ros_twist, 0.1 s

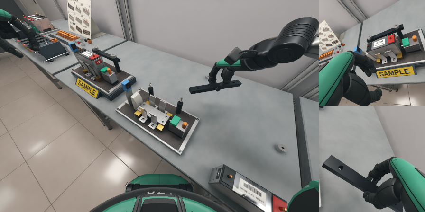R 463 -225 150, -1 -1 -100, 97 23 -1, 19, tips 15 29 124, 24 63 125, 7 63 126, -10 42 56, -22 41 52. L 494 436 274, 0 0 -100, -98 17 1, 36, tips 15 -21 124, 24 -72 125, 7 -72 126, -10 -40 66, -22 -39 59. Base. Head 0 45. Camera 137 0 435, 61 0 -79, 0 -100 0

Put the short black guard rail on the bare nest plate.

right_twist: {linear: {x: 0.008, y: 0.167, z: 0.013}, angular: {x: -0.01, y: -0.04, z: -0.71}}
right_gripper: {position: 0.004}
right_thumb: {thumb_x: 0.000, thumb_y: 0.000, thumb_z: 0.000}
right_index: {index_x: 0.000, index_y: 0.000, index_z: 0.000}
right_middle: {middle_x: 0.000, middle_y: 0.000, middle_z: 0.000}
right_ring: {ring_x: 0.000, ring_y: 0.000, ring_z: 0.000}
right_little: {little_x: 0.000, little_y: 0.000, little_z: 0.000}
left_twist: {linear: {x: 0.000, y: 0.000, z: 0.000}, angular: {x: 0.00, y: 0.00, z: 0.00}}
left_gripper: {position: 0.037}
left_thumb: {thumb_x: 0.000, thumb_y: 0.000, thumb_z: 0.000}
left_index: {index_x: 0.000, index_y: 0.000, index_z: 0.000}
left_middle: {middle_x: 0.000, middle_y: 0.000, middle_z: 0.000}
left_ring: {ring_x: 0.000, ring_y: 0.000, ring_z: 0.000}
left_little: {little_x: 0.000, little_y: 0.000, little_z: 0.000}
cmd_vel: {linear: {x: 0.000, y: 0.000}, angular: {z: 0.00}}
head: {pan: 0.00, tilt: 0.00}
